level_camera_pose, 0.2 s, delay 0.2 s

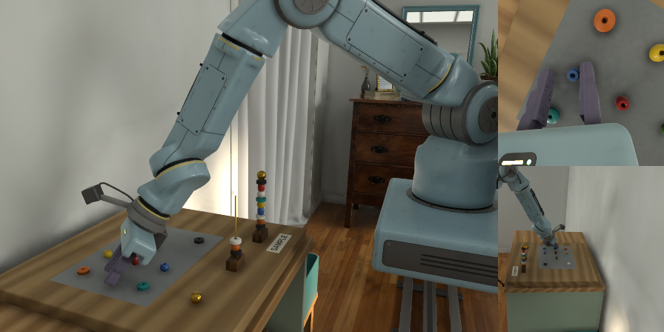R -219 340 616, -57 80 -18, -30 0 95, 30. Base. Camera 1144, 0 26 96, 100 -1 0
R445585404443580482470500595030 B500500500

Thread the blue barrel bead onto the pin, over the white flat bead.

R445586404443580482470500595030
